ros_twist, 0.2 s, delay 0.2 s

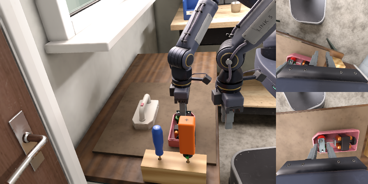R 512 60 72, 0 0 -100, 25 97 0, 31. L 402 220 134, 0 0 -100, 0 100 0, 25. Camera 611 809 625, 7 -86 -51, -99 0 -14

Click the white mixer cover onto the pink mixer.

right_twist: {linear: {x: 0.088, y: -0.038, z: 0.061}, angular: {x: -0.03, y: 0.02, z: -0.72}}
right_gripper: {position: 0.054}
left_twist: {linear: {x: 0.000, y: 0.000, z: 0.000}, angular: {x: 0.00, y: 0.00, z: 0.00}}
left_gripper: {position: 0.025}
